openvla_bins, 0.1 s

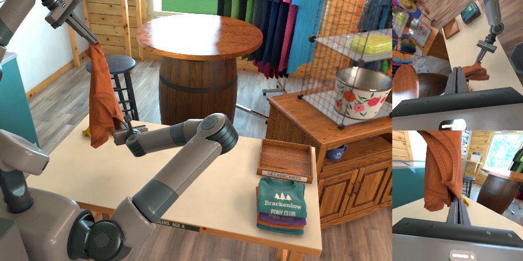R -305 -22 1500, -39 -28 88, 92 -20 34, 3. L -379 -334 1320, 57 58 58, -35 81 -47, 3. Base. Camera 1045, 2 -83 -55

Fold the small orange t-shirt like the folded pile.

134 127 124 128 117 121 10 122 128 128 127 127 127 2 128 128 128
